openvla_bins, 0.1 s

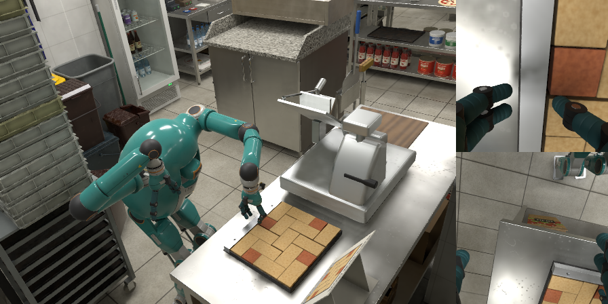R -227 185 1440, 12 82 56, 42 -55 72, 126, tips 0 -75 146, 12 74 147, -12 74 147. L 105 267 1619, 11 82 56, 73 31 -61, 41, tips 0 30 146, 12 -28 146, -12 -28 146. Base. Camera 1190, -12 -82 -56

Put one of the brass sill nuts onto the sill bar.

128 128 128 128 128 128 255 128 128 128 128 128 128 128 128 128 128 123 129 128 127 127 84 128 128 128 128 128 128 128 128 128 128 128 128
